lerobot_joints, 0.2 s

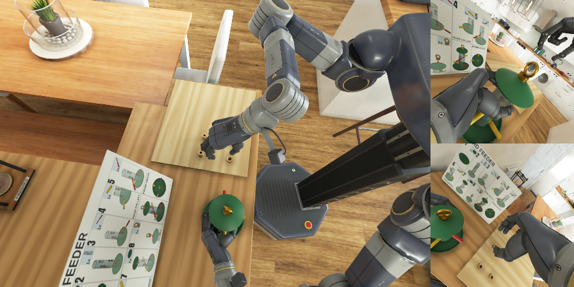R joints 19 109 -80 94 74 -90 76, 502 -11 287, 0 0 -100, 100 0 0, 40, tips 15 19 124, 24 74 125, 6 74 125, -10 40 66, -21 39 59. L joints 47 49 -55 64 112 -85 -6, 504 138 145, -51 -79 -34, -84 54 -1, 50, tips 16 -13 124, 24 -79 125, 7 -79 125, -10 -44 56, -22 -42 50. Torso joints 573. Base. Camera 560 207 829, -7 -42 -91, -99 10 3
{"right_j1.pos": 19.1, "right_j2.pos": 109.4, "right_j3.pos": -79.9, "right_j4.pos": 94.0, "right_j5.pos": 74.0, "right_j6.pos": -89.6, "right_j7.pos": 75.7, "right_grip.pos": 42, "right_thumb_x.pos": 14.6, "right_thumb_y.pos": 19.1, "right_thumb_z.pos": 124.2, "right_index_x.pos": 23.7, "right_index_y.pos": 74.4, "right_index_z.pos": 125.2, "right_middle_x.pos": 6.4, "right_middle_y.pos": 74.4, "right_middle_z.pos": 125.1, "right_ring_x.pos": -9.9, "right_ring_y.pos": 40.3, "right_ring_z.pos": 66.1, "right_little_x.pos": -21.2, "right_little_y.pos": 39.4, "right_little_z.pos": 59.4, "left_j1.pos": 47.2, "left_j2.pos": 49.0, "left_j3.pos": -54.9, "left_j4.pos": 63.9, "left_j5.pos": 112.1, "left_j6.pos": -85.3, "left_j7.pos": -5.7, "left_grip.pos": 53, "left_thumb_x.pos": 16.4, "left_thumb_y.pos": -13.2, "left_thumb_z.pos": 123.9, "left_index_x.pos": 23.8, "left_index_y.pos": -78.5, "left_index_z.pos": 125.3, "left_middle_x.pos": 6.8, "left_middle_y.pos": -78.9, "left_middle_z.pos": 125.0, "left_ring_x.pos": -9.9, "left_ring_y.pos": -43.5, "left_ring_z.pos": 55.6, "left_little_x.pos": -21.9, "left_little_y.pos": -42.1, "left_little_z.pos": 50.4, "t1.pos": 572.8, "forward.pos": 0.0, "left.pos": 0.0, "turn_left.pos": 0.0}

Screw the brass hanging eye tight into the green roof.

{"right_j1.pos": 19.1, "right_j2.pos": 109.3, "right_j3.pos": -79.9, "right_j4.pos": 93.9, "right_j5.pos": 73.9, "right_j6.pos": -89.5, "right_j7.pos": 75.6, "right_grip.pos": 42, "right_thumb_x.pos": 14.8, "right_thumb_y.pos": 19.4, "right_thumb_z.pos": 123.8, "right_index_x.pos": 23.8, "right_index_y.pos": 75.2, "right_index_z.pos": 125.3, "right_middle_x.pos": 6.4, "right_middle_y.pos": 74.3, "right_middle_z.pos": 125.1, "right_ring_x.pos": -9.9, "right_ring_y.pos": 40.3, "right_ring_z.pos": 66.1, "right_little_x.pos": -21.8, "right_little_y.pos": 39.5, "right_little_z.pos": 59.1, "left_j1.pos": 48.6, "left_j2.pos": 47.7, "left_j3.pos": -55.2, "left_j4.pos": 66.0, "left_j5.pos": 110.8, "left_j6.pos": -83.6, "left_j7.pos": -4.2, "left_grip.pos": 37, "left_thumb_x.pos": 16.5, "left_thumb_y.pos": -31.4, "left_thumb_z.pos": 121.2, "left_index_x.pos": 22.7, "left_index_y.pos": -70.5, "left_index_z.pos": 124.4, "left_middle_x.pos": 6.0, "left_middle_y.pos": -69.3, "left_middle_z.pos": 123.2, "left_ring_x.pos": -10.2, "left_ring_y.pos": -42.9, "left_ring_z.pos": 55.9, "left_little_x.pos": -21.3, "left_little_y.pos": -41.6, "left_little_z.pos": 50.7, "t1.pos": 572.7, "forward.pos": -0.1, "left.pos": 0.2, "turn_left.pos": 0.0}
